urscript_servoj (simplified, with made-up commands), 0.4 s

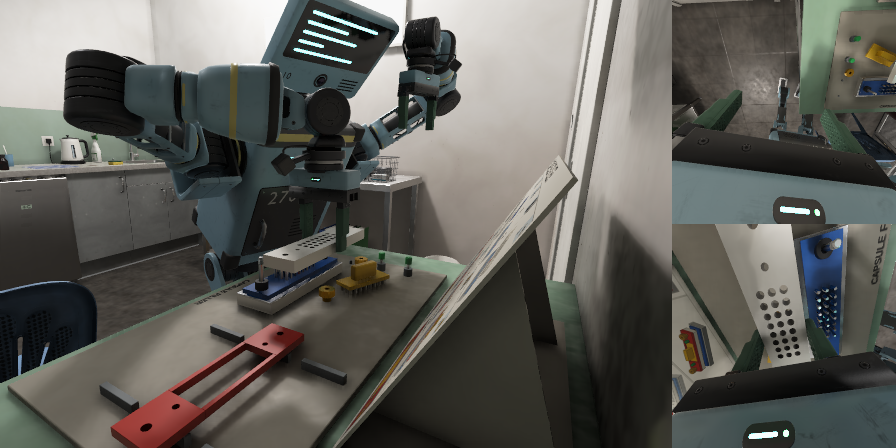R joints 144 49 -107 113 -75 85 -44, 466 -227 114, 1 0 -100, -96 -26 -1, 56. L joints 160 41 -87 109 -50 107 -105, 370 177 322, 0 0 -100, 0 -100 0, 110. Torso joints 379. Base. Camera 898 -627 282, -69 69 -23, 70 71 2
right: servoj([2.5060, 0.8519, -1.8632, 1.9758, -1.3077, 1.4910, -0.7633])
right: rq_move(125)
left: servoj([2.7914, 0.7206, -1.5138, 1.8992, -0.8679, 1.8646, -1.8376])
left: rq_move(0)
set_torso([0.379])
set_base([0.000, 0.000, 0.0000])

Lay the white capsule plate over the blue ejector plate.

right: servoj([2.5161, 0.8199, -1.8364, 2.0313, -1.2785, 1.4912, -0.6747])
right: rq_move(149)
left: servoj([2.7915, 0.7213, -1.5136, 1.9002, -0.8679, 1.8642, -1.8373])
set_base([0.000, 0.000, -0.0001])
